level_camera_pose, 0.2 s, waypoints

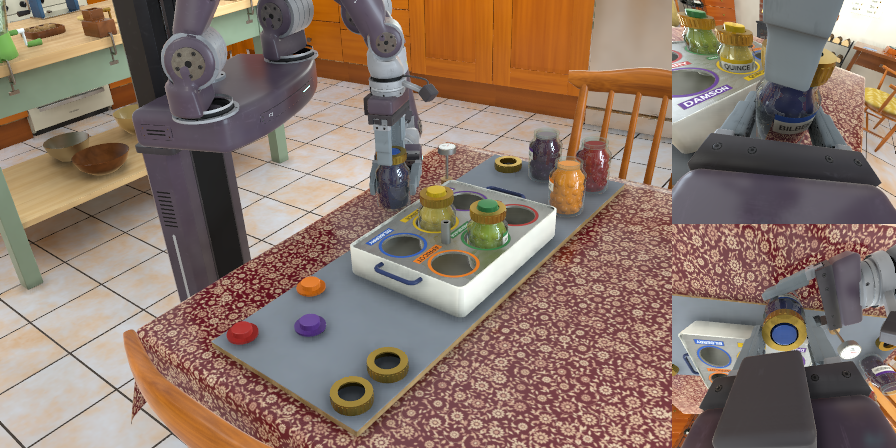R 61 511 1202, -1 100 0, 43 1 90, 58. L 59 582 1196, -21 17 -96, -98 0 21, 70. Base. Camera 660, -5 48 88, 100 10 0
R515628551499600500543501590058 L515646549479517404402500521070 B500500500

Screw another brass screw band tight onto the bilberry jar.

R515628551499600499579501562048 L515645549479517404402500521058
